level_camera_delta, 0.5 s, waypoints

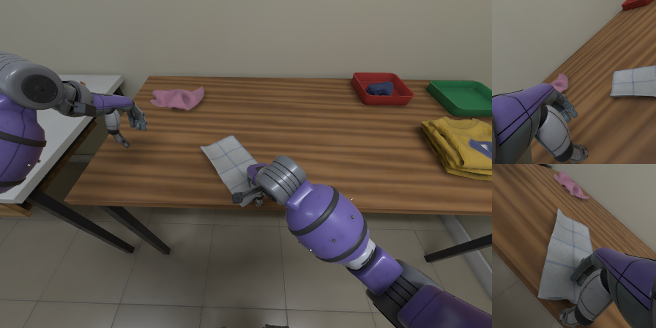R 28 490 279, 1 100 -6, -21 6 98, 50, tips 15 14 124, 21 80 125, 4 79 125, -13 80 122. L -294 343 371, -1 100 0, -25 0 -97, 50, tips 15 -15 124, 21 -79 125, 4 -79 126, -13 -79 122. Base. Head 0 52. Camera 507, 0 78 62, 100 0 0

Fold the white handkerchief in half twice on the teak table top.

R478504490502527500501t500501500i500500500m500501501 L499500500500499500501t500500500i500500500m500500500r500499500 B501500500 E500500
